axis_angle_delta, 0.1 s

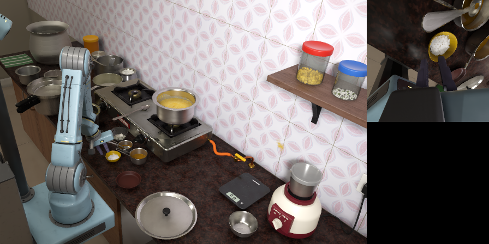R 315 229 56, 28 -14 -95, 86 -40 31, 19. Base. Camera -242 -935 1061, 56 62 -55, 77 -64 6

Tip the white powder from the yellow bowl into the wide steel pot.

position: 0.4 0.0 -1.2; rotation: 0.94 -0.35 -0.01 0.5
base: 0.0 0.0 0.0
